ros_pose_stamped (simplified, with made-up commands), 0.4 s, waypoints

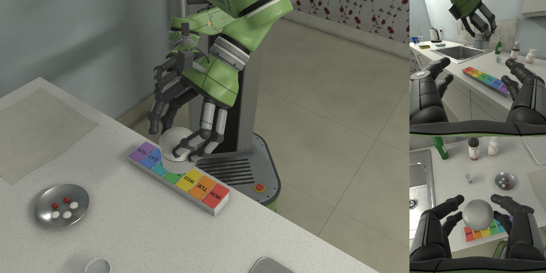R 660 -238 192, 36 -60 -72, -85 -53 1, 48, tips 19 -32 146, 18 32 147, -18 36 147, -18 -36 147. L 454 -197 133, 100 -9 0, -9 -100 0, 101, tips 18 59 147, 18 -58 147, -18 -58 146, -18 58 146. Camera 1104 -253 633, -71 10 -70, 14 99 0
right_pose: {position: {x: 0.6600, y: -0.2384, z: 0.1924}, orientation: {x: 0.810, y: -0.449, z: 0.326, w: 0.187}}
right_gripper: {position: 0.0476}
right_thumb: {thumb_x: 0.0188, thumb_y: -0.0318, thumb_z: 0.1464}
right_index: {index_x: 0.0184, index_y: 0.0317, index_z: 0.1465}
right_middle: {middle_x: -0.0184, middle_y: 0.0361, middle_z: 0.1470}
right_ring: {ring_x: -0.0184, ring_y: -0.0359, ring_z: 0.1470}
left_pose: {position: {x: 0.4538, y: -0.1965, z: 0.1332}, orientation: {x: 0.707, y: -0.031, z: 0.706, w: 0.030}}
left_gripper: {position: 0.1008}
left_thumb: {thumb_x: 0.0184, thumb_y: 0.0586, thumb_z: 0.1467}
left_index: {index_x: 0.0184, index_y: -0.0582, index_z: 0.1467}
left_middle: {middle_x: -0.0184, middle_y: -0.0578, middle_z: 0.1465}
left_ring: {ring_x: -0.0184, ring_y: 0.0576, ring_z: 0.1464}

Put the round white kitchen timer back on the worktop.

right_pose: {position: {x: 0.7595, y: -0.2656, z: 0.1698}, orientation: {x: 0.883, y: -0.280, z: 0.359, w: 0.115}}
right_gripper: {position: 0.0478}
right_thumb: {thumb_x: 0.0188, thumb_y: -0.0320, thumb_z: 0.1465}
right_index: {index_x: 0.0184, index_y: 0.0321, index_z: 0.1463}
right_middle: {middle_x: -0.0184, middle_y: 0.0126, middle_z: 0.1410}
right_ring: {ring_x: -0.0184, ring_y: -0.0134, ring_z: 0.1416}
left_pose: {position: {x: 0.4533, y: -0.1970, z: 0.1335}, orientation: {x: 0.706, y: -0.031, z: 0.707, w: 0.029}}
left_gripper: {position: 0.1004}
left_thumb: {thumb_x: 0.0184, thumb_y: 0.0587, thumb_z: 0.1464}
left_index: {index_x: 0.0184, index_y: -0.0583, index_z: 0.1465}
left_middle: {middle_x: -0.0184, middle_y: -0.0581, middle_z: 0.1466}
left_ring: {ring_x: -0.0184, ring_y: 0.0573, ring_z: 0.1470}
